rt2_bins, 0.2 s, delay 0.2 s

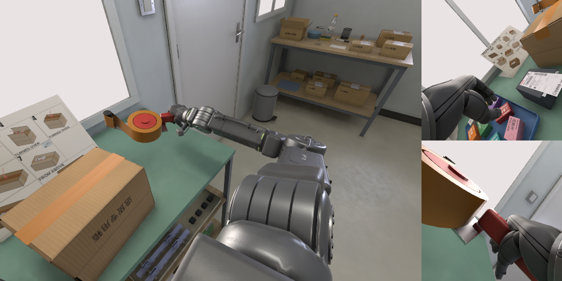R 516 -573 973, 56 -8 -82, 76 -35 55, 2, tips -20 9 97, 14 24 73, 4 24 68, -8 19 64, -14 21 67. L 500 241 1020, 26 -14 -96, -84 46 -29, 14, tips 13 -26 104, 17 -53 105, 3 -53 105, -11 -53 102, -23 -55 92. Base. Head -63 41. Camera 91 -77 1436, 34 -67 -66, -89 -45 0

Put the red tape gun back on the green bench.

0 113 107 105 124 145 115 255 128 128 128 128 128 128 128 128 128 128 128 128 128 128 128 128 128 128 128 128 128 209 128 128 128 128 128 128 128 128 128 128 128 128 128 128 128 128 128 128 128 128
